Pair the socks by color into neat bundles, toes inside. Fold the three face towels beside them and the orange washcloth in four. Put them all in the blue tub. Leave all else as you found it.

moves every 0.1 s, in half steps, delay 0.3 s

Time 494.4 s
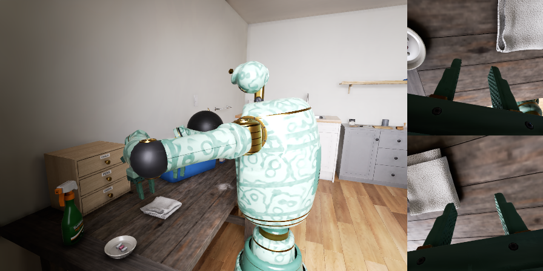C512 R471608518492598484546518587054e528570572 L448600452506599513566487574039e471540378

hold
hold
R489510477e491514476
R476520454e481518451 Le497492504
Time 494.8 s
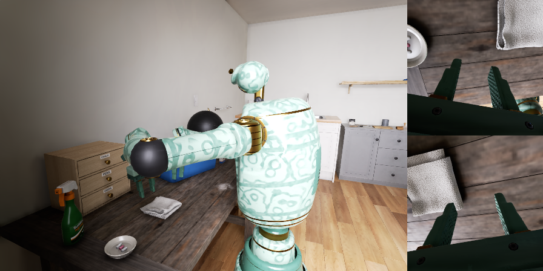C512 R470608517491598483546519587054e528570572 L448600452506599513566486574039e471540378

R472530447500502500500e480516445
R474534450 L500498500
R478540458
R479546461499502503500
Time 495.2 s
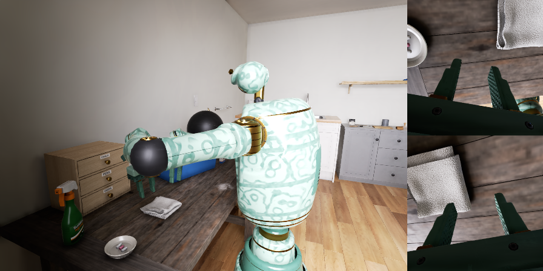C512 R466612510492598483546519587054e525573564 L448600452506599513566486574039e471539378

R482552467
R484558472
R492552484
R497544495
